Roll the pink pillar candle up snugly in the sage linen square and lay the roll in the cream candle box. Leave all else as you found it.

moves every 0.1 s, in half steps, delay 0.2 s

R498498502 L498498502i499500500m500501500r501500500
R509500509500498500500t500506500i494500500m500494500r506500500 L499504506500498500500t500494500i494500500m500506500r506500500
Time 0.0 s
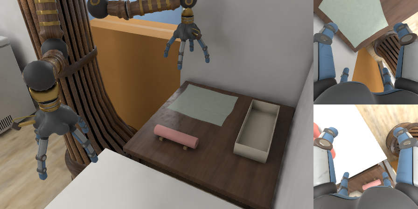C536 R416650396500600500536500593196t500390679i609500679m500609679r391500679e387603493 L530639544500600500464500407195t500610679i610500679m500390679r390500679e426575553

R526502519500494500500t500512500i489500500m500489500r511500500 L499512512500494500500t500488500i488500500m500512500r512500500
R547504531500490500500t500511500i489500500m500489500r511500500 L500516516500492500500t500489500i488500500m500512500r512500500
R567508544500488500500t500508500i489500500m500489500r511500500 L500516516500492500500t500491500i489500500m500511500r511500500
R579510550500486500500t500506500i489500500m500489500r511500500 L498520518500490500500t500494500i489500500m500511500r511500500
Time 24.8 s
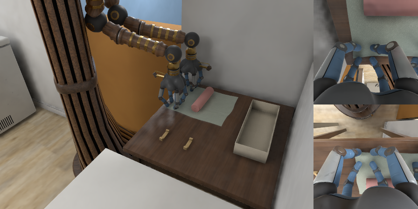C536 R512695521500600500597500523044t500468679i532500679m500531679r468500679e419592555 L538695563500600500523500403044t500532679i532500679m500468679r468500679e441595586

R498506500 L496506500
R498508502t500504500i497500500m500497500r503500500 L496508500t500497500i497500500m500503500r503500500
R500508504t500509500i491500500m500491500r509500500 L494508499t500492500i491500500m500508500r509500500
R503506508t500512500i488500500m500488500r512500500 L493506495t500489500i488500500m500511500r512500500
R505506510t500512500i488500500m500488500r512500500 L491506495t500489500i488500500m500511500r512500500
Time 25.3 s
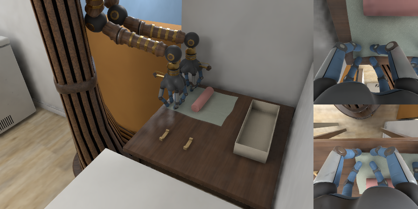C536 R512695521500600500597500523041t500470679i531500679m500530679r470500679e419592555 L538695563500600500523500403040t500530679i531500679m500470678r469500679e441595586

R503506510t500506500i494500500m500493500r506500500 L491508495t500489500i489500500m500511500r511501500
R501506510t500505498i493500497m500493497r507500497 L491508495t500496498i494500497m500505498r506501497
R501506508t500508496i488500494m500488494r512500494 L492506497t500492496i488501494m500511495r511501494
R501504508t500510494i486500492m500486492r514500492 L492506499t500490495i485501492m500514492r515500492
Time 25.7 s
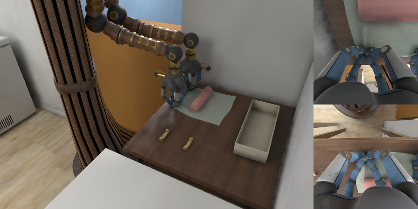C536 R513695523500600500597500523017t500483679i518500679m500518679r482500679e419592555 L538695561500600500523500403014t500517679i517499679m500483679r483499679e440596586

Rt500507496 L494502499t500492497i487500494m500512494r512500494
R498502504m500490495r510500495 L494504501
R498502502t500506497
R498504502i491500495
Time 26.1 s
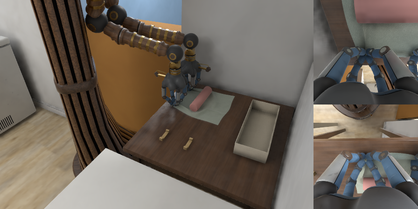C536 R514695524500600500597500523007t500487676i513500676m500513676r487500676e420593555 L537695560500600500523500403006t500513677i513499677m499488676r488498676e440596586

L494506503
hold
R498506502
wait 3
R493496507502500498500 L488498505
R487486511 L481488508
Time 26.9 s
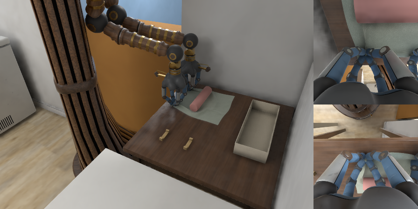C536 R514695524500600499597501523007t500487676i513500676m500513676r487500676e420593554 L537695560500600500523500403006t500513677i513499677m499488676r488498676e440596586

R481480514 L479482510t500493496
R479478514 L475480513
R476482517e489478533 L473482515
R476486517e492476537 L474486517
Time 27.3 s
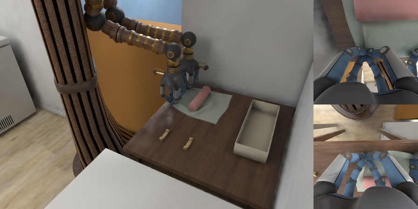C536 R511693526500600500597500523008t500486677i513500676m500513676r487500676e417591556 L534693561500600500523500403006t500513677i513499677m499488676r489498676e436598589

R478488516e491478531 L477490514
R479490512e493480527 L479492514
R485494508e498488518 L487494507
hold
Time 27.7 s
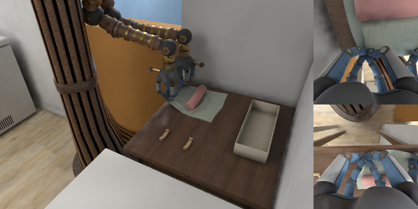C536 R507690529501600500597499523007t500487677i513500676m500513676r487500676e414586563 L529690564500600500523500403006t500513677i513499677m499488676r489498676e431600594

hold
hold
hold
hold
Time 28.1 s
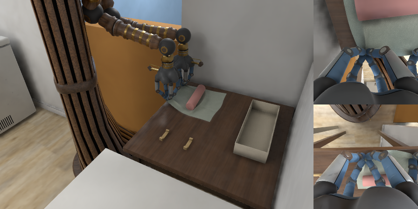C536 R506689530500600500597500523007t500487677i513500676m500513676r487500676e413585565 L527689565500600500523500403006t500513677i513499677m499488676r489498676e429601596

R500500500
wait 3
R509486493 L511486493
R522472484 L524472483
R534466477 L534464477e535484468
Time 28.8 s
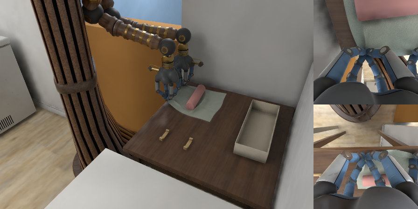C536 R506689529500600500597500523007t500487677i513500676m500513676r487500676e414585565 L528689565500600500523500403006t500513677i513499677m499488676r489498676e430601596

R543468472 L541466472e544484476
R549472469 L547472469e554480478
R551478467 L551478467e558476480
R551486467 L551484467e559472472
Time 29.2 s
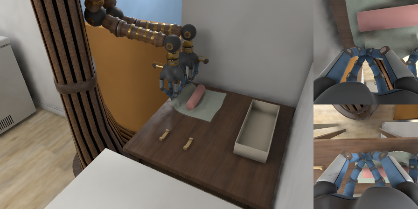C536 R513683525500600500597500523007t500487677i513500676m500513676r487500676e419588562 L535683561500600500523500403006t500513677i513499677m499488676r489498676e436598590

R551490467 L551490469
R543494472 L543494472
R536496474 L536496474
R530500481e532514475 L530498479
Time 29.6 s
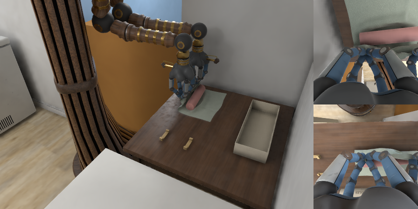C536 R525679518500600500597500523007t500487677i513500676m500513676r487500676e428594555 L547680553499600500523501403006t500513677i513499677m499488676r489498676e449592584

R526502483 L526500483
R527502485 L524502483
R526504483 L526504483
R524506483 L524506483
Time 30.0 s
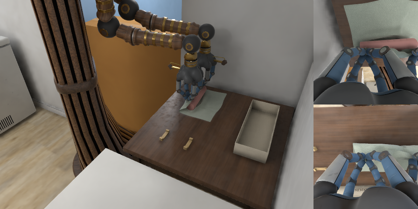C536 R533680513500600500597500523007t500487677i513500676m500513676r487500676e435598549 L554680548499600500523501403006t500513677i513499677m499488676r489498676e458586580

R522508484 L523508488
R519510488 L519508488
R515510490 L515508490
R508504495 L508504495
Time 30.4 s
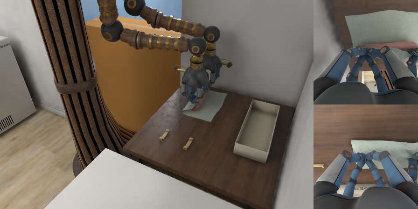C536 R539681509500600500597500523007t500487677i513500676m500513676r487500676e440601542 L561682545500600500523501403006t500513677i513499677m499488676r489498676e466580577

hold
hold
hold
hold
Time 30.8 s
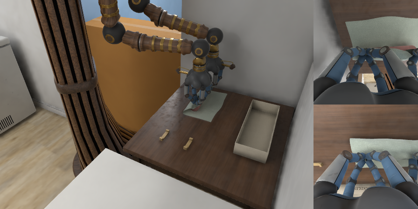C536 R541683507500600500597500523007t500487677i513500676m500513676r487500676e442601539 L563683543500600500523500403006t500513677i513499677m499488676r489498676e471576577

hold
hold
hold
R504498498
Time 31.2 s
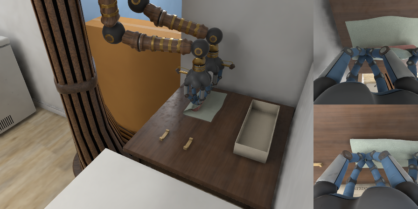C536 R541683508500600500597500523007t500487677i513500676m500513676r487500676e442601539 L563683543500600500523500403006t500513677i513499677m499488676r489498676e471576577

R511498493
R515498488
R513498491
hold
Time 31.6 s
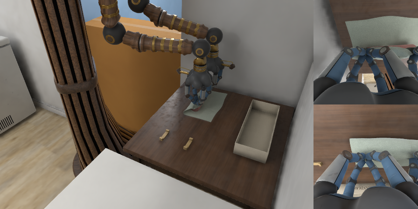C536 R543683507500600500597500523007t500487677i513500676m500513676r487500676e443602537 L563683543500600500523500403006t500513677i513499677m499488676r489498676e471576577

R500498500
L496498502
hold
hold
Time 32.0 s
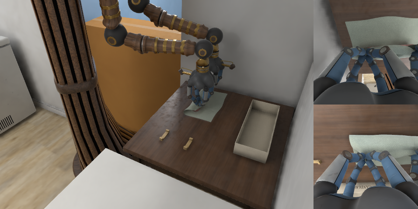C536 R545683505500600500597500523007t500487677i513500676m500513676r487500676e444603534 L563683543500600500523500403006t500513677i513499677m499488676r489498676e471577577

hold
R498498502
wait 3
Rt500505497i492500495m500492495r508500495 Lt500495496i490501494m501508495r508502495
Rt500499500i500500499m500500499r500500499 Lt500501499i499501498m501500499r499502499
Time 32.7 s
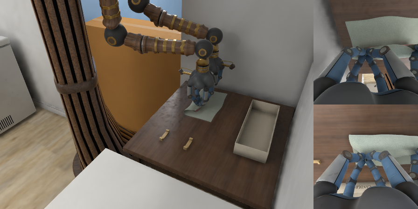C536 R545683505500600500597500523007t500487677i513500676m500513676r487500676e444603534 L563683543500600500523500403006t500513677i513499677m499488676r489498676e471576577

Rt500491502i509500502m500509502r492500502 Lt500508501i508501501m501491502r490502502
Rt500489502i511500503m500511503r489500503 Lt500510502i512500502m500487503r487501503
Ri511500503m500511503r489500503 Lt500509502m500488503r488500503
Rt500494501i506500501m500506501r494500501 Lm500492502r491500502
Rt500498500i502500500m500502500 Lm500494501r493500502
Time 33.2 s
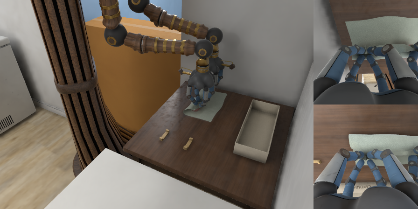C536 R545683505500600500597500523024t500478678i521500678m500521678r479500678e444603534 L563683543500600500523500403022t500522678i521500678m500480677r481500677e471576577

Lm500495502r494500502
R498490502t500495500i505500500m500506500r494500500 L496492500t500505500i506500500m500489502r489501502
R500476502t500494500i506500500e506500501 L496474500t500507500i507500500m500488501r486501502
R503470506 L487464509m500492500r492501501
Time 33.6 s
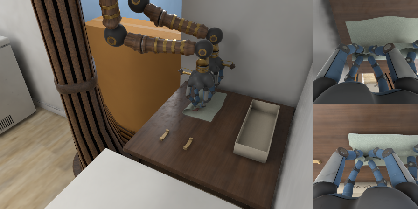C536 R545683505500600500597500523031t500474679i525500678m500525679r475500679e444603534 L563683543500600500523500403031t500525679i525500679m500475678r475499678e471576577

R503470512 L465468528m500499500r499500500
R502476518 L442482544m500503500r503500499
R502484524 L427494556r503500499
R505492528 L422502560
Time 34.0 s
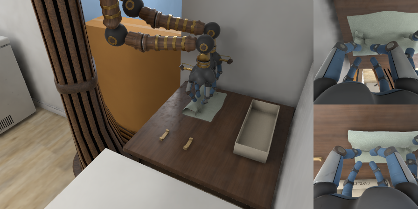C536 R546677507500600500597500523043t500469679i531500678m500531679r470500679e445603535 L558676546500600500523500403046t500532679i531500679m500466679r465500679e463582577

R505498528 L420506560
R505500528 L422506560
R505500526 L422506560
R505500526 L420506560
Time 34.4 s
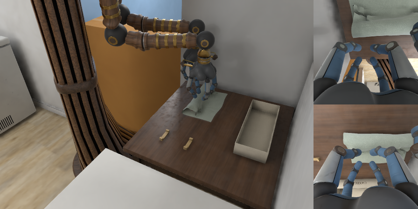C536 R547676513500600500597500523043t500469679i531500679m500531679r469500679e445603534 L542677559501600500523500403044t500532679i532500679m500468679r467500679e444595588

R505500528e504500504 L420506560
R505500528 L422504560
R505500528 L425504558
R505500528 L437504549
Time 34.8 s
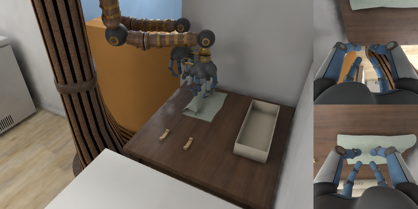C536 R549676519500600500597500523043t500469679i531500679m500531679r469500679e445603535 L525678571501600500523500403044t500532679i532500679m500468679r467500679e428603605

R503500526 L451504535
R505500526 L470502521
R504500524
R502500518
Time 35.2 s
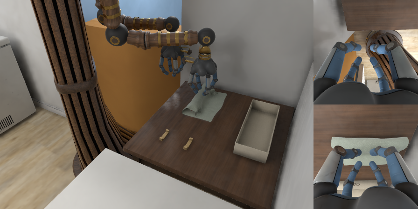C536 R550676524500600500597500523043t500469679i531500679m500531679r469500679e446603534 L513678580501600500523500403044t500532679i532500679m500468679r467500679e418606622

R499500508 L498500500
hold
hold
hold
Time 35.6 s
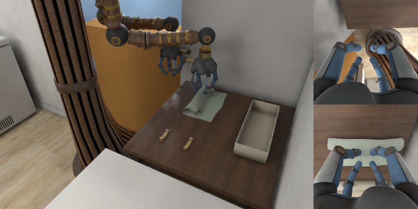C536 R551677527500600500597500523043t500469679i531500679m500531679r469500679e446603534 L513679581500600500523500403044t500532679i532500679m500468679r467500679e417606624

R494514505500494500500
R489532507500490500500
R488536505500490500500e495498507
R488530505e495498511
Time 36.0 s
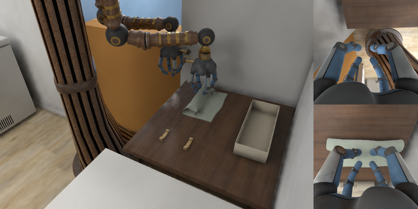C536 R550679528500600500597500526043t500469679i531500678m500531679r469500679e446603534 L512679581500600500523500403044t500532679i532500679m500468679r467500679e417606624

R477514512
R464500518
R456496523
R456496523
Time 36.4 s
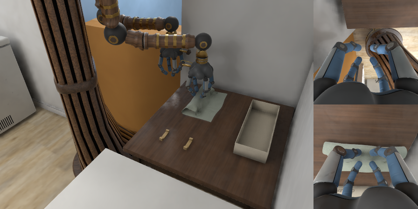C536 R547684530500600501596499529043t500469679i530500678m500531679r469500679e444602537 L512679581500600500523500403044t500532679i532500679m500468679r467500679e417606624

R456500524500500500500
R456504523m500501501r499500501
R456508523r497501501
R462512520r497501502e475486527
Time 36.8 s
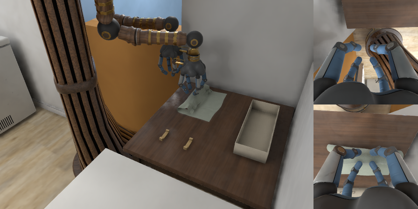C536 R538683535502600501596498529042t500469679i531500678m500530678r471499678e435599545 L512679581500600500523500403044t500532679i532500679m500468679r467500679e417606624

R475510511r496501502
Rm499503502r495502503
R498506498
Rm498504502r494501503
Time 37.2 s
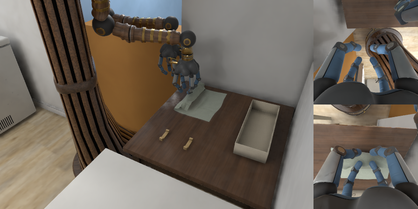C536 R531684538502600500596498529041t500469679i531500678m501529678r472499677e428596551 L512679581500600500523500403044t500532679i532500679m500468679r467500679e417606624

Rr493502503
R502506496m498505502
R511502491m498505503r492502504
R524500483m498505503
